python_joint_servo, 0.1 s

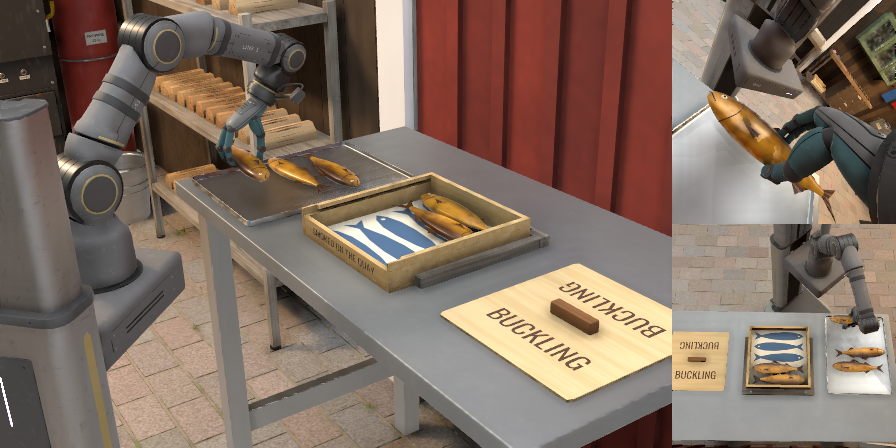R joints 28 32 2 79 13 103 -157, 405 -135 955, 1 -1 -100, -65 76 -1, 43, tips 12 10 105, 18 66 105, 4 66 105. Torso joints 499. Base. Camera -1083 -807 1525, 87 29 -41, 29 -96 -5
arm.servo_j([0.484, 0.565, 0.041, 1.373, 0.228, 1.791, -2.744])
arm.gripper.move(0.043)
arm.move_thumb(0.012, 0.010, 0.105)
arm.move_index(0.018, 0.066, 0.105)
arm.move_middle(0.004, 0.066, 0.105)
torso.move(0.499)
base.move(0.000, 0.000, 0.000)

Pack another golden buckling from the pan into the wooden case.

arm.servo_j([0.580, 0.494, -0.029, 1.459, 0.346, 1.714, -2.595])
arm.gripper.move(0.029)
arm.move_thumb(0.013, 0.019, 0.104)
arm.move_index(0.018, 0.059, 0.105)
arm.move_middle(0.004, 0.064, 0.104)
